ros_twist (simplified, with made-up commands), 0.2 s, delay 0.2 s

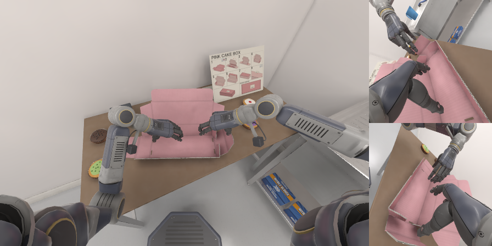R 452 -132 153, 26 3 -96, 4 100 5, 96, tips 15 -12 123, 24 106 124, 6 106 125, -10 40 66, -21 39 59. L 443 76 114, 23 -5 -97, -5 100 -6, 96, tips 15 12 123, 21 -106 124, 4 -107 125, -13 -106 122, -28 -104 103. Base. Head 0 50. Camera 110 -1 630, 64 0 -77, 0 -100 0

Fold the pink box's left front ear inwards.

right_twist: {linear: {x: 0.030, y: 0.138, z: -0.189}, angular: {x: -0.02, y: -0.01, z: 0.05}}
right_gripper: {position: 0.096}
right_thumb: {thumb_x: 0.000, thumb_y: 0.000, thumb_z: 0.000}
right_index: {index_x: 0.000, index_y: 0.000, index_z: 0.000}
right_middle: {middle_x: 0.000, middle_y: 0.000, middle_z: 0.000}
right_ring: {ring_x: 0.000, ring_y: 0.000, ring_z: 0.000}
right_little: {little_x: 0.000, little_y: 0.000, little_z: 0.000}
left_twist: {linear: {x: -0.044, y: 0.089, z: 0.033}, angular: {x: -0.51, y: 0.33, z: 0.28}}
left_gripper: {position: 0.096}
left_thumb: {thumb_x: 0.000, thumb_y: 0.000, thumb_z: 0.000}
left_index: {index_x: 0.000, index_y: 0.000, index_z: 0.000}
left_middle: {middle_x: 0.000, middle_y: 0.000, middle_z: 0.000}
left_ring: {ring_x: 0.000, ring_y: 0.000, ring_z: 0.000}
left_little: {little_x: 0.000, little_y: 0.000, little_z: 0.000}
cmd_vel: {linear: {x: 0.000, y: 0.000}, angular: {z: 0.00}}
head: {pan: 0.00, tilt: 0.00}
